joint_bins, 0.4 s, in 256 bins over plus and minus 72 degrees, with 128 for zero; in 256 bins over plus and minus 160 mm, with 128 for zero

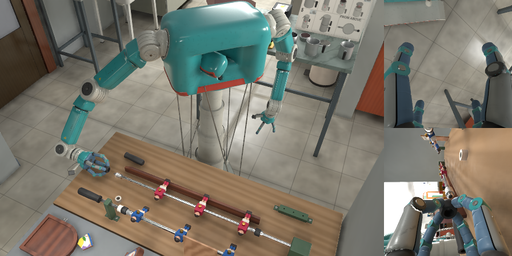R joints -11 55 -17 38 -13 93 -92, 239 -559 877, 67 73 -11, -56 41 -72, 20, tips 0 -16 122, 17 0 122, 0 18 122, -17 0 122. L joints -27 35 -44 77 -154 50 -116, -70 358 588, -33 0 -94, -75 -61 27, 126, tips 0 73 123, 73 0 123, 0 -73 123, -73 0 123. Torso joints 570. Base. Camera 1241 -458 2032, -68 19 -70, 29 96 -1

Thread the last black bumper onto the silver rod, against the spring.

124 130 128 143 127 113 130 12 128 128 128 128 129 128 128 128 129 128 129 129 128 128 128 128 128 128 128 255 128 128 128 128 128 128 128 128 128 128 128 128 128 128 128 128
